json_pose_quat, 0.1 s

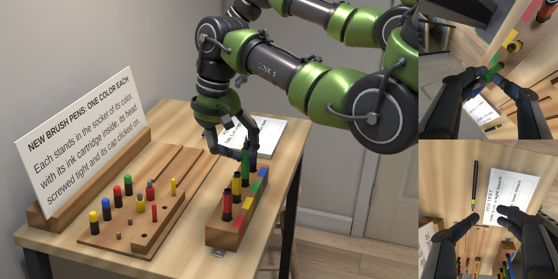R 525 -332 139, 0 0 -100, -97 -25 0, 30, tips 0 -24 145, 12 23 147, -12 23 146. L 401 -29 116, -42 -23 -87, 77 42 -48, 7, tips 0 14 145, 12 -10 147, -12 -11 147. Base. Camera 193 777 585, 29 -83 -47, -94 -33 1
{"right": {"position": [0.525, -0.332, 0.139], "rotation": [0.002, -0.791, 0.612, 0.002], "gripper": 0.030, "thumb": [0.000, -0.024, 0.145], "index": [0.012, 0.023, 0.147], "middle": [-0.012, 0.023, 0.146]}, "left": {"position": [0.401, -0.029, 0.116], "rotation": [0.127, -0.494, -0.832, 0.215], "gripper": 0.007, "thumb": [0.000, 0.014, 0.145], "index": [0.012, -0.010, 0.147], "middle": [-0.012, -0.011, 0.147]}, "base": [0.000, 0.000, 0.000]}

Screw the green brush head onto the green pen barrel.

{"left": {"position": [0.401, -0.031, 0.116], "rotation": [0.179, -0.693, -0.676, 0.175], "gripper": 0.000, "thumb": [0.000, 0.006, 0.142], "index": [0.012, -0.002, 0.143], "middle": [-0.012, -0.002, 0.143]}}
